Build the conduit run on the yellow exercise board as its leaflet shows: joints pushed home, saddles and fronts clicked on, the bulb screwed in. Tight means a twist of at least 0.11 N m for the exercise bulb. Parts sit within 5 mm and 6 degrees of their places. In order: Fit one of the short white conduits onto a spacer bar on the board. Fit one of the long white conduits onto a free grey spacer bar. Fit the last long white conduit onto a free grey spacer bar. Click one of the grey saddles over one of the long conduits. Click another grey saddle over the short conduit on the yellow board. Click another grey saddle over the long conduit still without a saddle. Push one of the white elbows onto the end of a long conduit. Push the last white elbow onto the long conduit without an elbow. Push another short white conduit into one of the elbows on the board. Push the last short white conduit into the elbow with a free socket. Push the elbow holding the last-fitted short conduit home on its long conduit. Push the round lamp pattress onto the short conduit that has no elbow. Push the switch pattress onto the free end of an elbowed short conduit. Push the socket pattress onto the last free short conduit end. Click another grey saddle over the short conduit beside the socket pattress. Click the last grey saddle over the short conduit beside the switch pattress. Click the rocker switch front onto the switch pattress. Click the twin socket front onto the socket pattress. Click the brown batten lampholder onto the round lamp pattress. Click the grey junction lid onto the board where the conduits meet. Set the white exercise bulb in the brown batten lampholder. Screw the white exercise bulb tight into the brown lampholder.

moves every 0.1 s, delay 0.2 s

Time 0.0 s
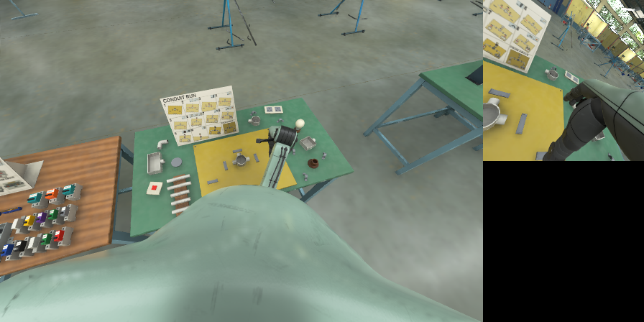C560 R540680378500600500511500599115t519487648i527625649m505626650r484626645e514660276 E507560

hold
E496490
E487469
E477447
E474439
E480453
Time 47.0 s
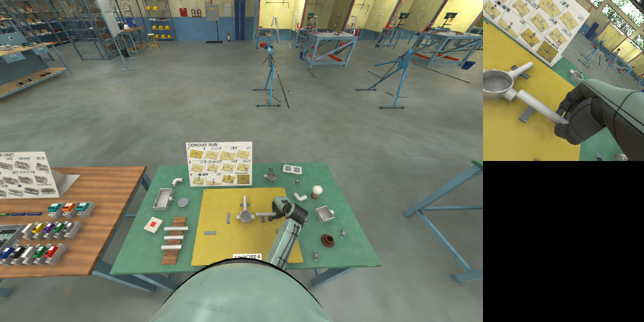C545 R550713359499600500497500600015t520538649i531573650m508572650r487551567e510668257 E500545

R497505499
R499501500t500508498i500497499m500495498
hold
hold
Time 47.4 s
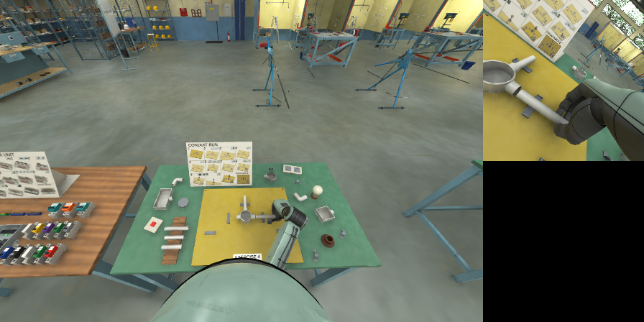C545 R550717359500600500497500600015t520538649i531573650m508572650r487551567e510669256 E500545

R498500500
R496501501
R495502502500499500500
R495501502
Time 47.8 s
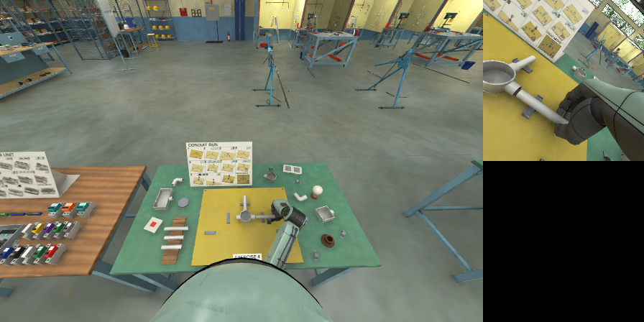C545 R549717359500600500497500600015t520538649i531573650m508572650r487551567e509669256 E500545

R495500501
R494500500
R494500500
R494500500
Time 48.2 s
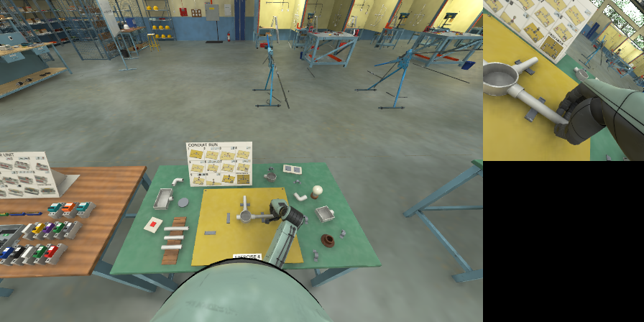C545 R546718359500600500496500600015t520538649i531573650m508572650r487551567e509669256 E500545

R494500500
R495500500
R495500500
hold
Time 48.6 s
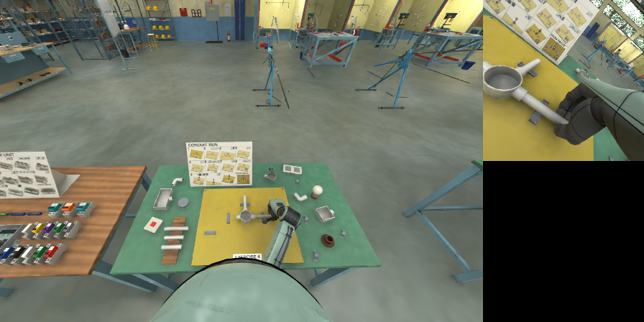C545 R544718359500600500496500600015t520538649i531573650m508572650r487551567e508669255 E500545

hold
R499500500
hold
Rt500507499m500496499
R499499499t500503500i500499500m500499500
Rt501500500i500501500m500501500
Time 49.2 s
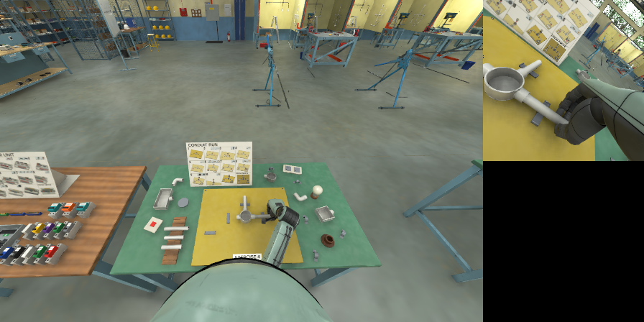C545 R543718359500600500496500600016t519538649i531573650m508572650r487551567e507669255 E500545

R500499500t500500499
R500498500t500499500i500501500
R500498500t500499500i500501500m500501500
R500497500t500497500i500503500m500503500
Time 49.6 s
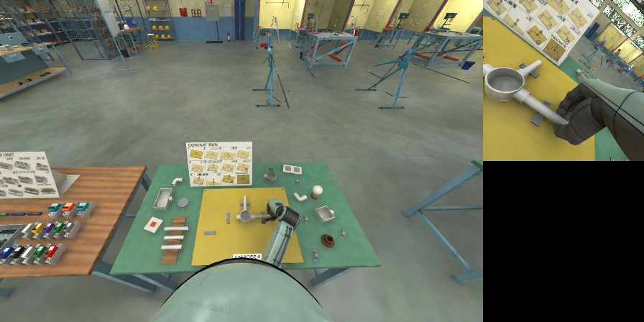C545 R543717359500600500496500600018t519536649i531574650m508574650r487551567e508669255 E500545

R500490500t500496500i500505500m500506500r500499503
R499482500t500497500r500499506
R490474499r500499506
R478470498r500499507
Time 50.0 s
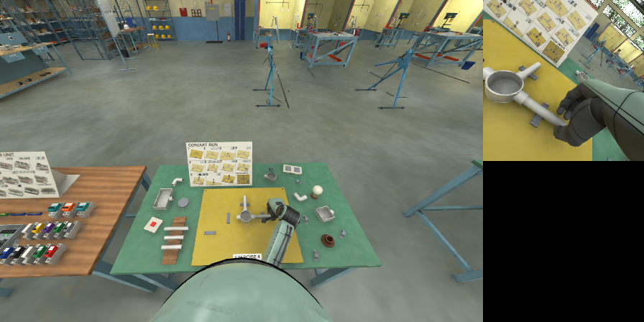C545 R543713359500600500496500600027t519533649i531578650m508579650r487550570e508669255 E500545

R459479495r500499506
R443491493r500499505
R437498493r500499503
R438499493
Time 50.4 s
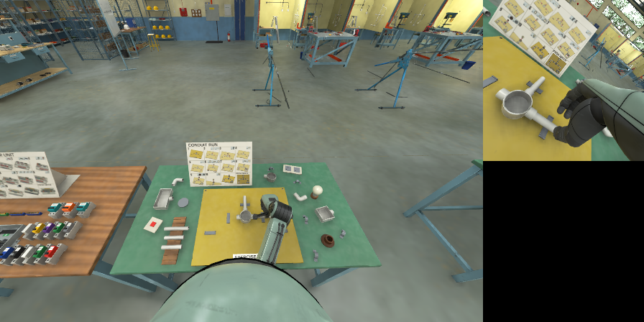C545 R526704357500600500496500600028t519532649i531579650m508580650r487549578e503670249 E500545

R440500493
R442501493
R443501493
R443500493500500501500
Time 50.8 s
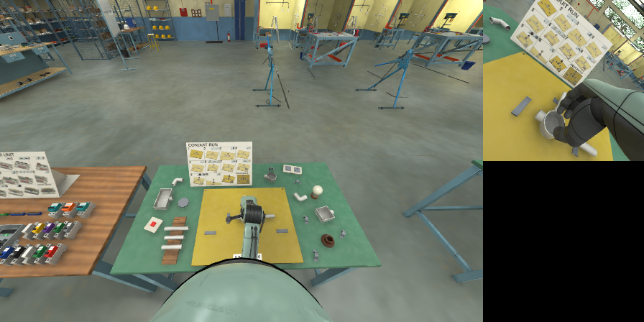C545 R499704354501600500497500600028t519532649i531579650m508580650r487548579e501670241 E500545

R443500493
R444500494
R444500494
R443500493
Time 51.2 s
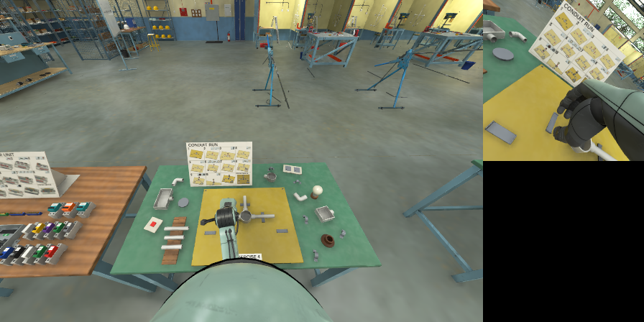C545 R474703351501600500497500600028t519532649i531579650m508580650r487548580e502670241 E500545

R440500493
R438501493
R436500493
R436500493
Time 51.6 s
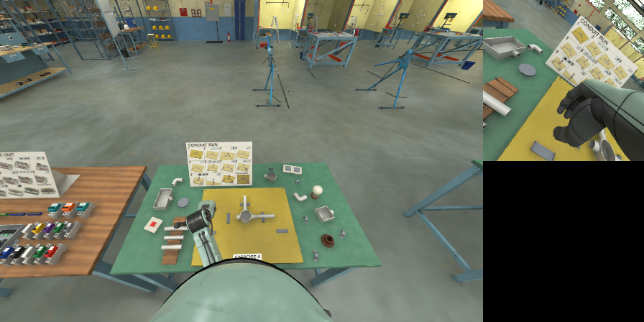C545 R448704347501600500497500600028t519532649i531579650m508580650r487548580e498670248 E500545

R436500493
R436500493
R437501493
R444508493
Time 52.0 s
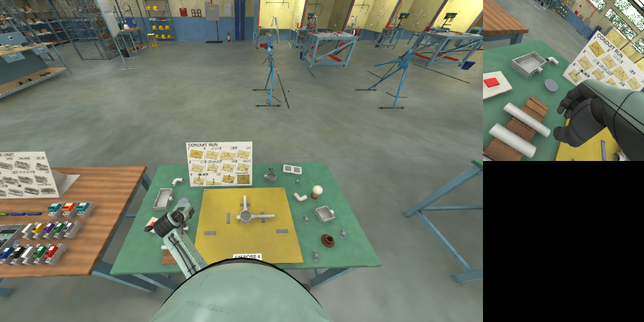C545 R419704344501600500497500600028t519532649i531579650m508580650r487548580e486668257 E500545

R453514494
R472518497
R490518499
R499511500
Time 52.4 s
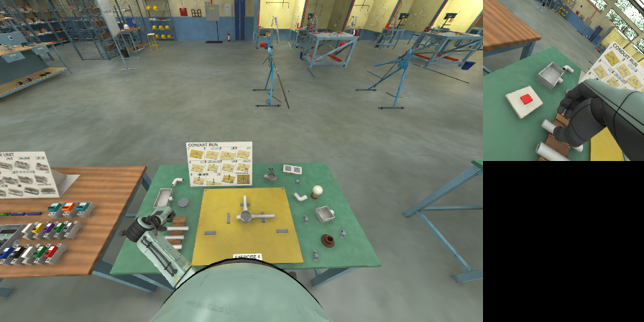C545 R400709341501600500497500600028t519532649i531579650m508580650r487548580e475664262 E500545

R501503500
R501500500500500500500
hold
R500501500
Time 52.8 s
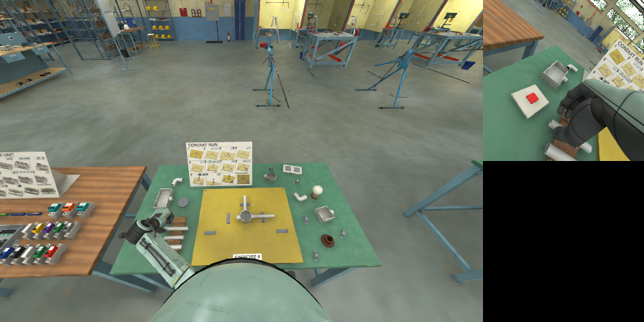C545 R399712341500600500497500600028t519532649i531579650m508580650r487548580e474664262 E500545

R500508501
R500516501
R500517501
R500514500
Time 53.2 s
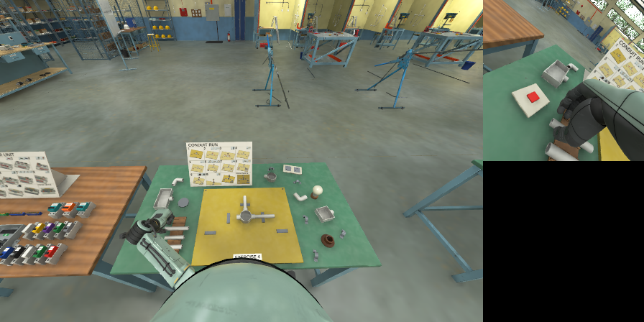C545 R399716341500600500497500600028t519532649i531579650m508580650r487548580e474664262 E500545

R500508500
hold
R500500500
hold
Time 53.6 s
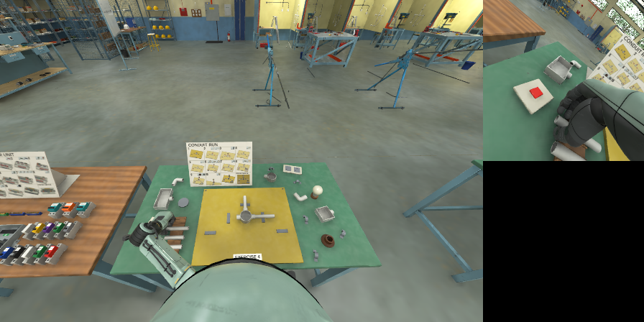C545 R399720341500600500497500600028t519532649i531579650m508580650r487548580e475664262 E500545

Rt500503500i499499500m500498500
Rt500506499i499496500m500494499
Rt500506500i500495500
Rt500505500i500495500m500494500
Rt500499500i500495500m500495500
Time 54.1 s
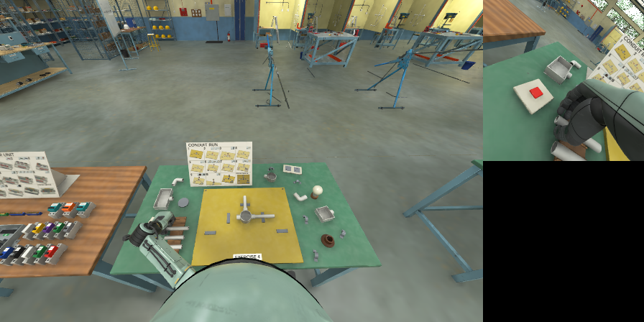C545 R399720341500600500497500600020t519536649i530576650m508575650r487548580e475665262 E500545

Ri500495500m500495500
Rt500504499i500499500m500499499
Rt501511498i500500499m500499499r500500498
Rt502516496i499499498m499498498r500500496
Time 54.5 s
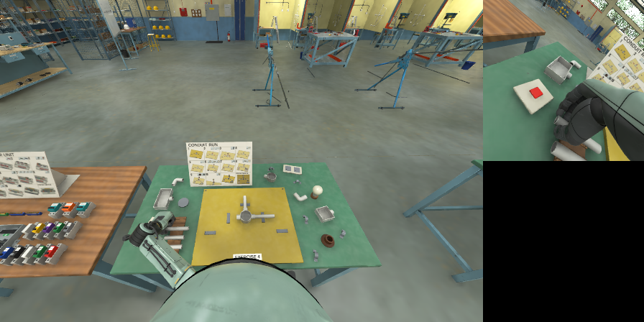C545 R399720341500600500497500600017t519535649i531571650m508571650r487548580e475665262 E500545

Ri499496498m499495498
Rt501512497i499494499r500500496
Rr500500497
Rr500500497
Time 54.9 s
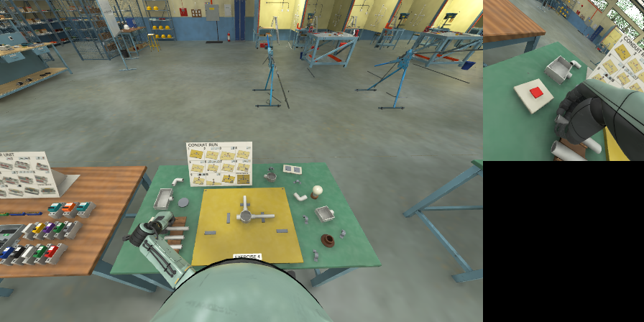C545 R399720341500600500497500600015t519539648i531574650m508573650r487548575e475665262 E500545

Rr500501497
R501500500
Ri499495498r500501497
hold
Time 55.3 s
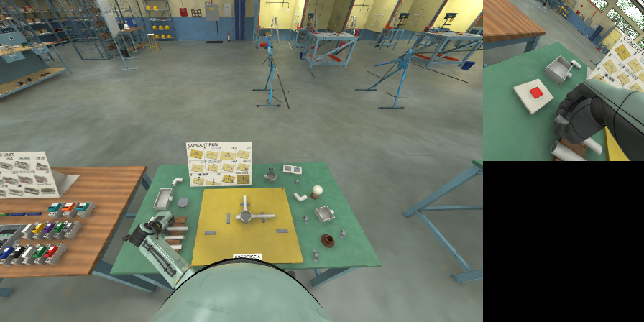C545 R399720341500600500497500600015t519539649i531573650m508573650r487549571e475665262 E500545

R500500500r500501497
R500499500
R500497500
R500491500r500502499
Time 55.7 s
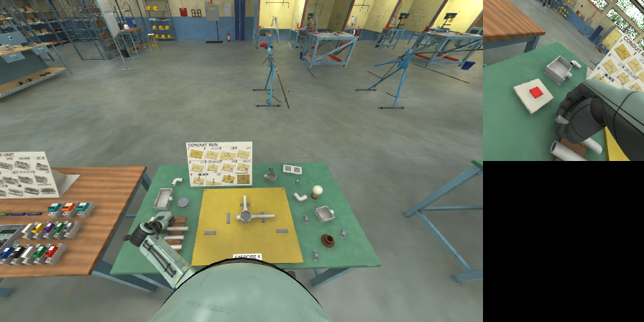C545 R399720341500600500497500600015t519539649i530573650m508573650r487550568e475665262 E500545

R501484500
R507476501
R515472504
R529479507
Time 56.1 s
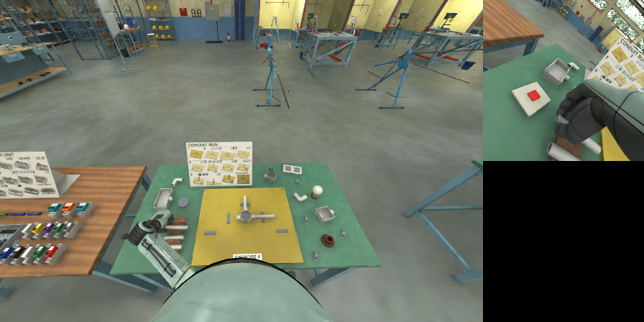C545 R400713341500600500497500600015t519539649i530573650m508573650r487552567e475665262 E500545

R541491510
R548497511
R549499511
R548500511
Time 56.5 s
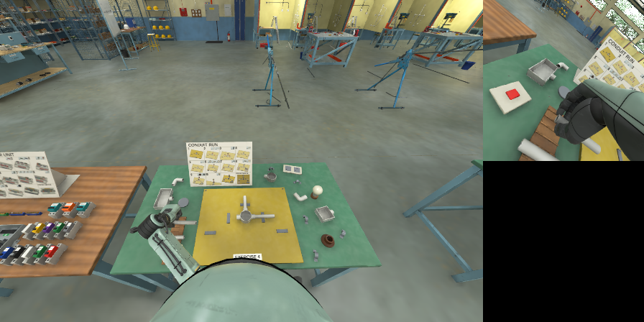C545 R416707345500600500497500600015t519539649i530573650m508573650r487552567e484667259 E500545

R547501512
R548501511
R549501511
R548502511t500511497m500494497
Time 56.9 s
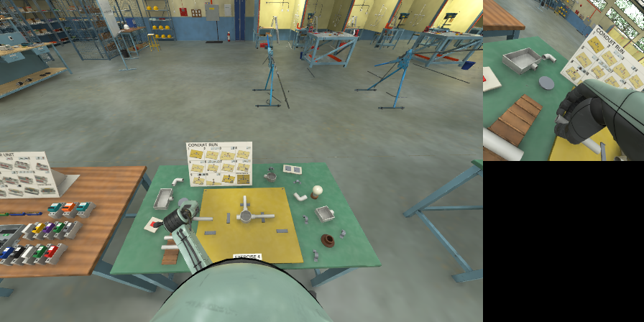C545 R438707351500600500496500600015t519539649i530573650m508573650r487552567e494669254 E500545

R546505511
R539514509
R529522507
R517521504
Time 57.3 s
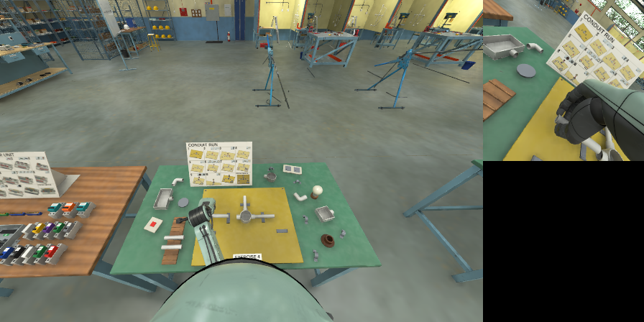C545 R457710356500600500496500600015t519539649i530573650m508573650r487552567e498670249 E500545

R508515501
R503508500
hold
hold
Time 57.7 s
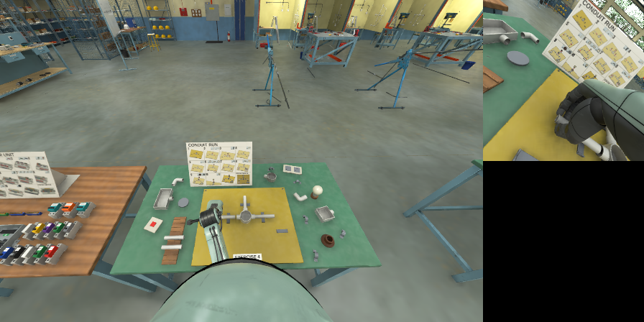C545 R462717356500600500497500600015t519539649i530573650m508573650r487552567e500670247 E500545

hold
R501500500500500499500
R503501500500499498500
R504501500
R505501500
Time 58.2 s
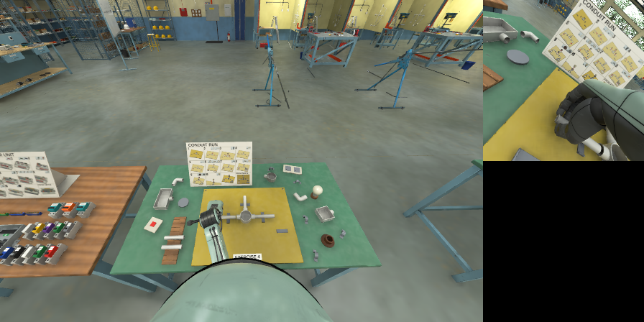C545 R463717356501600500496500600015t519539649i530573650m508573650r487552567e500670247 E500545

R506500500
R506500500
R506500500
R506500500
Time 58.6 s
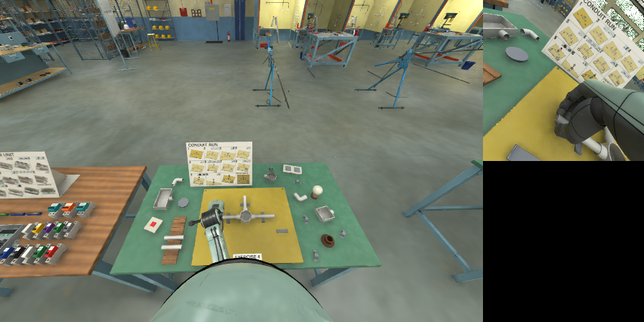C545 R465718357502600500496500600015t519539649i530573650m508573650r487552567e500670246 E500545

R506500500
R506500500
R504500500
hold
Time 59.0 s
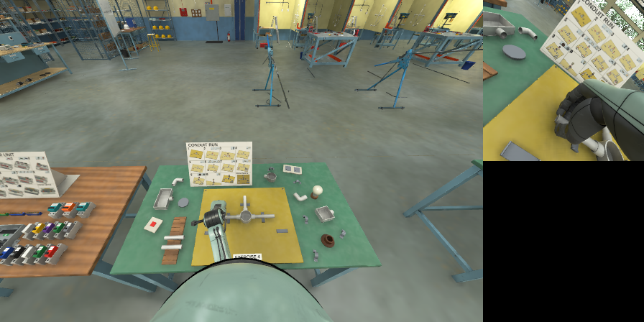C545 R468718357502600500496500600015t519539649i530573650m508573650r487552567e500670246 E500545

hold
R500499500t500508498i500496499m500495498
Rt500503499i500499499m500498499
R500498500t500499500i500501500m500501500
hold
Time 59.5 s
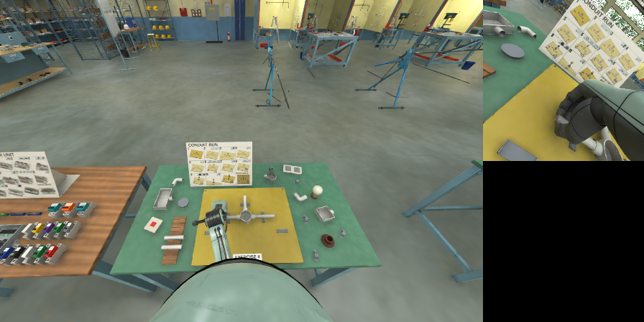C545 R468717357502600500496500600015t519538649i531573650m508573650r487552567e500670246 E500545

R500498500i500501500m500501500
R500497500t500499500i500501500m500501500
R500492500t500497500i500503500m500503500
R500487500t500494500i500505500m500505500r500498503
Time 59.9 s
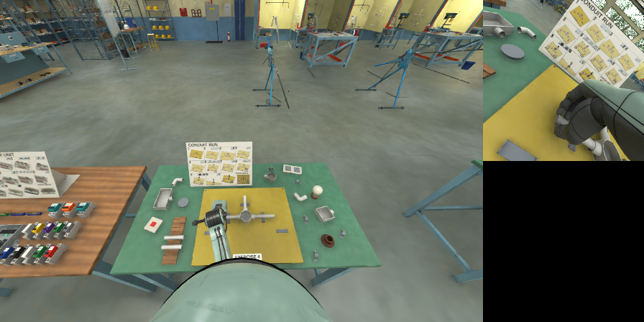C545 R468717357502600500496500600018t519537649i531575650m508575650r487552567e500670246 E500545

R500485500t501496500i500504500r500497507
R500486500r500497508
R500492500r500498508
R500498500r500499506
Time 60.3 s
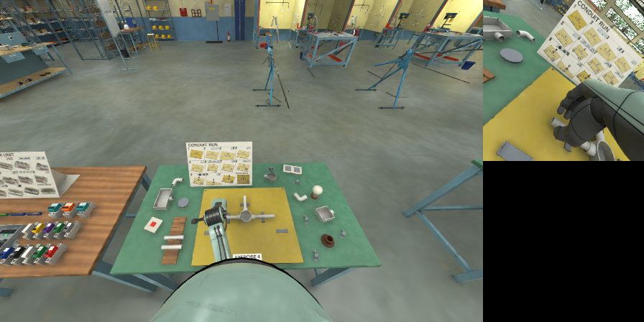C545 R468711357502600500496500600028t519532649i531579650m508579650r487550572e500670247 E500545

hold
hold
Rt500499500i500503501m500499499
Rt500490502i499514503m499490493
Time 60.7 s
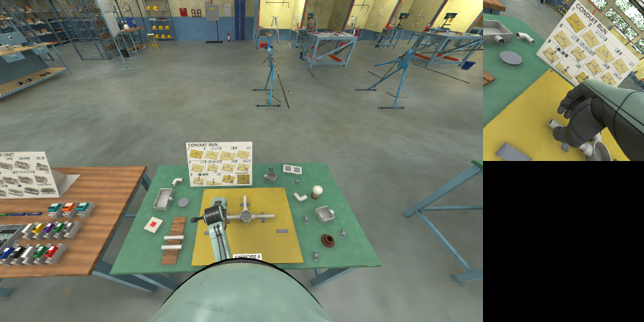C545 R468710357502600500496500600028t520532649i531579650m508580650r487548579e500670247 E500545

Rt499474503i496530503m498475472
Rt500464500i493536499m499474453
Rt500466497i493531496m500485452
Rt501478496i493517496m501497469
hold
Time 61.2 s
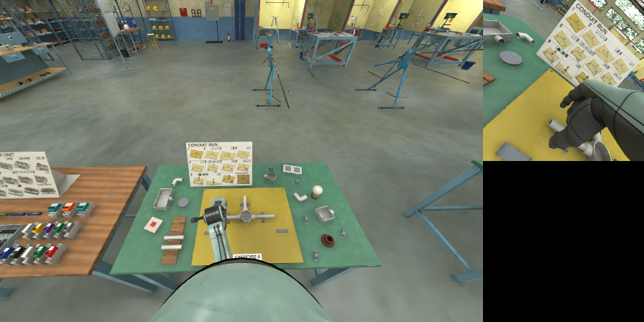C545 R468710357502600500496500600061t519503651i526614652m506552611r487548579e500670247 E500545

Rm501500496
Ri499501500
Rt500504501i499498501
R504495500t500508501i499490502
